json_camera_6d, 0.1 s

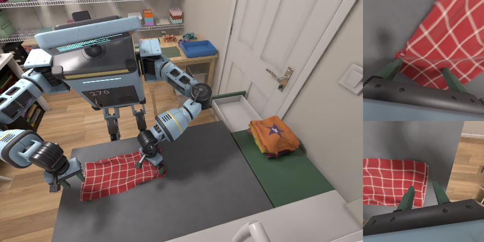R -451 260 713, 0 69 72, -85 38 -37, 47. L -143 228 854, -1 70 72, -75 -48 46, 103. Base. Camera 1553, 0 -69 -73
{"right": {"position": [-0.451, 0.260, 0.713], "rotation": [0.529, 0.611, -0.589, -0.849, 0.382, -0.366], "gripper": 0.047}, "left": {"position": [-0.143, 0.228, 0.854], "rotation": [-0.664, 0.534, -0.524, -0.748, -0.481, 0.458], "gripper": 0.103}, "base": [0.000, 0.000, 0.000]}

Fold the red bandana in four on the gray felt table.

{"right": {"position": [-0.451, 0.260, 0.713], "rotation": [0.529, 0.611, -0.588, -0.849, 0.382, -0.366], "gripper": 0.047}, "left": {"position": [-0.139, 0.232, 0.854], "rotation": [-0.664, 0.535, -0.522, -0.747, -0.479, 0.460], "gripper": 0.110}, "base": [0.000, 0.000, 0.000]}
